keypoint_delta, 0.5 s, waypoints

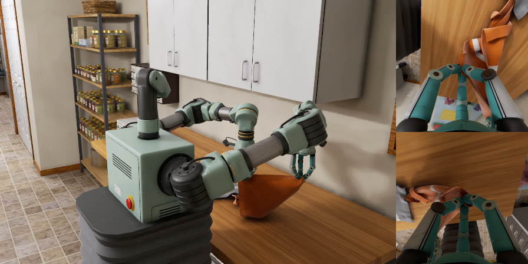R 387 538 1296, 0 100 0, -16 0 -99, 3, tips 0 -5 148, 11 5 148, -6 9 147. L 182 557 1330, 0 100 0, 15 0 99, 1, tips 0 8 147, 8 -6 147, -7 -4 147. Base. Camera 765, 0 28 96, 100 -1 0

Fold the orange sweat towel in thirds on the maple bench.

R455474485522498524490501489t500525484i470485477m524480478 L473461537520498525488501486t500478486i473518477m528516478 B500500500
